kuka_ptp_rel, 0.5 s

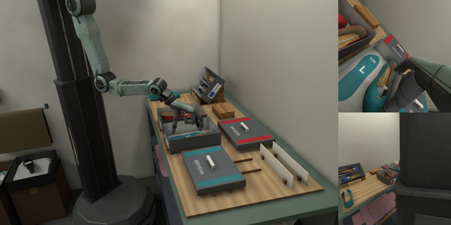R joints -11 5 93 14 -61 -45, 600 145 120, 18 -17 -97, 66 75 0, 115, tips 20 -13 148, 31 125 149, 8 123 150, -13 49 80. Torso joints 824. Base. Camera 1367 -787 767, -62 66 -41, 75 66 -7

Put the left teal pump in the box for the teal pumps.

PTP_REL {A1 -2.24, A2 -3.00, A3 5.71, A4 2.87, A5 -3.32, A6 -2.10}
GRIP(89.9)
SET_thumb({thumb_x 0.1, thumb_y 13.6, thumb_z 0.6})
SET_index({index_x -0.3, index_y -16.1, index_z 0.7})
SET_middle({middle_x 0.7, middle_y -20.1, middle_z 0.0})
